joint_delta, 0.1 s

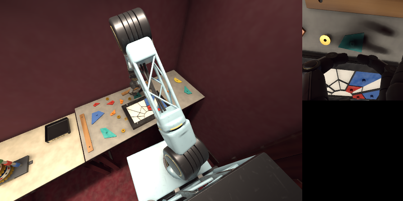R joints -12 42 -15 105 16 34 64, 712 1 908, 1 -2 -100, 23 -97 2, 19, tips 0 -22 158, 30 125 157, 0 20 160, -30 125 157. Torso joints 561. Base. Head -24 52. Camera 9 173 1705, 57 -25 -79, -40 -92 0

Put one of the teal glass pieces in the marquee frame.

R502526506474506495502499t500499500i500500501m500500500r500500500 B500500500
